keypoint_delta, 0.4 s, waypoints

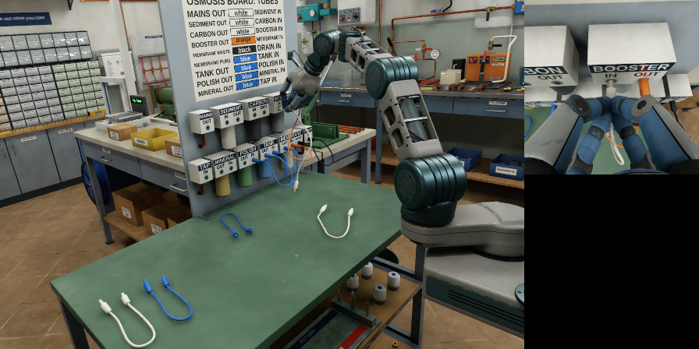R 73 230 1304, -45 74 49, 88 47 9, 2, tips 0 -9 160, 10 0 160, 0 12 159, -12 0 159. Base. Camera 538, -3 34 94, 100 8 0

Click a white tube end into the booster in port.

R495499506503502500495498499t500505496i492500494m500493495r507500495 B500500500
